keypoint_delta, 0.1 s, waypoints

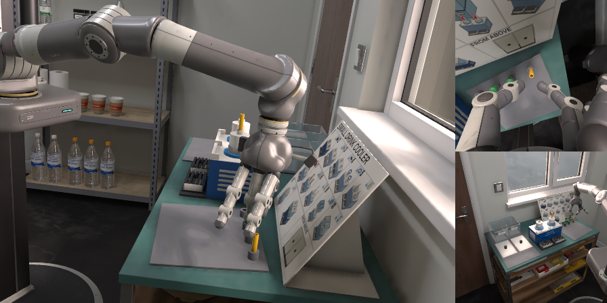R 108 391 823, -3 100 -3, -44 -4 -90, 23, tips 0 -24 176, 30 124 157, 0 22 178, -30 123 158. Base. Camera 507, 3 31 95, 99 -11 0

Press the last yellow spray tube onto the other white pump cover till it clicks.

R502524495497499495501499503t500500500i500501500m500500500r500500499 B500500500
